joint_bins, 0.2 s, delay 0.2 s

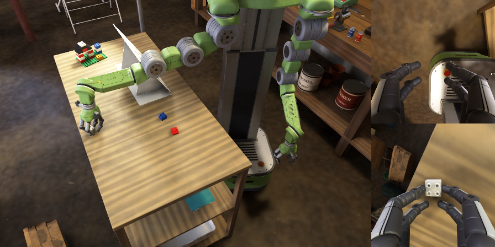R joints 72 66 5 17 151 97 -66, 287 -827 821, 5 -12 -99, -81 57 -11, 28, tips 19 -21 147, 18 23 147, -18 17 146, -18 -17 146. L joints 3 -20 1 79 160 71 -113, 249 206 442, 0 0 -100, 0 -100 0, 49, tips 18 33 146, 18 -33 146, -18 -33 146, -18 33 146. Torso joints 618. Base. Camera 1251 -403 1865, -68 2 -73, 5 100 -2

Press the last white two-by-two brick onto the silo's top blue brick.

129 113 153 130 121 144 120 20 128 133 126 128 124 125 128 125 127 128 131 128 128 128 128 128 128 128 128 101 128 128 128 128 128 128 128 128 128 128 128 128 128 128 128 128
